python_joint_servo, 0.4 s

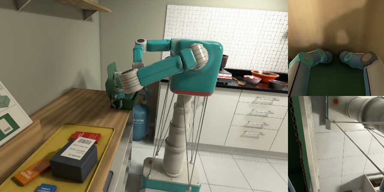R joints 87 19 -96 101 -86 63 139, 294 10 870, -19 4 -98, -71 68 17, 126, tips 0 -105 99, 104 0 101, 0 103 101, -106 0 98. L joints 62 33 -76 92 -114 71 114, 448 88 821, 8 -13 -99, 74 67 -3, 22, tips 0 17 123, 17 0 123, 0 -18 123, -18 0 123. Torso joints 485. Base. Camera 201 1055 1303, 7 -93 -37, -99 -10 7
right.servo_j([1.525, 0.333, -1.683, 1.763, -1.501, 1.105, 2.422])
right.gripper.move(0.126)
right.move_thumb(0.000, -0.105, 0.099)
right.move_index(0.104, 0.000, 0.101)
right.move_middle(0.000, 0.103, 0.101)
right.move_ring(-0.106, 0.000, 0.098)
left.servo_j([1.087, 0.572, -1.324, 1.597, -1.983, 1.236, 1.992])
left.gripper.move(0.022)
left.move_thumb(0.000, 0.017, 0.123)
left.move_index(0.017, 0.000, 0.123)
left.move_middle(0.000, -0.018, 0.123)
left.move_ring(-0.018, 0.000, 0.123)
torso.move(0.485)
base.move(0.000, 0.000, 0.000)

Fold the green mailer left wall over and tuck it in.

right.servo_j([1.474, 0.308, -1.698, 1.672, -1.411, 1.153, 2.331])
right.move_thumb(0.000, -0.104, 0.099)
right.move_index(0.105, 0.000, 0.099)
right.move_middle(0.000, 0.105, 0.099)
right.move_ring(-0.095, 0.000, 0.110)
left.servo_j([1.088, 0.570, -1.323, 1.592, -1.980, 1.237, 1.988])
left.move_thumb(0.000, 0.018, 0.123)
left.move_index(0.019, 0.000, 0.123)
left.move_middle(0.000, -0.018, 0.122)
left.move_ring(-0.019, 0.000, 0.124)
base.move(0.000, 0.000, 0.001)
